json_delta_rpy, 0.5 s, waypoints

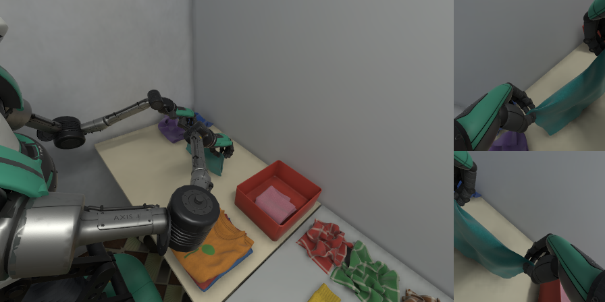R 615 -15 136, 17 1 -99, 98 12 17, 3, tips 17 41 122, 21 60 125, 4 59 125, -13 55 122, -28 57 109. L 612 196 136, 16 -2 -99, -98 9 -16, 3, tips 16 -40 123, 21 -59 126, 4 -57 125, -12 -52 122, -28 -54 109. Base. Camera 166 -516 707, 54 55 -63, 76 -65 8

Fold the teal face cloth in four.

{"right": {"position": {"x": -15.0, "y": -0.2, "z": -36.9}, "rotation": {"roll": 0.0, "pitch": -0.3, "yaw": -0.1}, "grip": 0.00, "thumb": {"thumb_x": -0.1, "thumb_y": 9.9, "thumb_z": -4.3}, "index": {"index_x": -0.4, "index_y": -9.1, "index_z": -3.1}, "middle": {"middle_x": 0.3, "middle_y": -4.8, "middle_z": -2.1}, "ring": {"ring_x": 0.0, "ring_y": -0.3, "ring_z": -0.1}, "little": {"little_x": 0.1, "little_y": 0.0, "little_z": 0.0}}, "left": {"position": {"x": -15.0, "y": -0.9, "z": -37.2}, "rotation": {"roll": -0.2, "pitch": -0.5, "yaw": 0.0}, "grip": 0.00, "thumb": {"thumb_x": 0.2, "thumb_y": -13.7, "thumb_z": -5.3}, "index": {"index_x": -0.7, "index_y": 10.8, "index_z": -3.5}, "middle": {"middle_x": -0.5, "middle_y": 4.9, "middle_z": -2.3}, "ring": {"ring_x": 0.0, "ring_y": 0.1, "ring_z": 0.0}, "little": {"little_x": 0.1, "little_y": -0.9, "little_z": 0.0}}, "base": {"forward": -0.1, "left": -0.5, "turn_left": 0.0}}
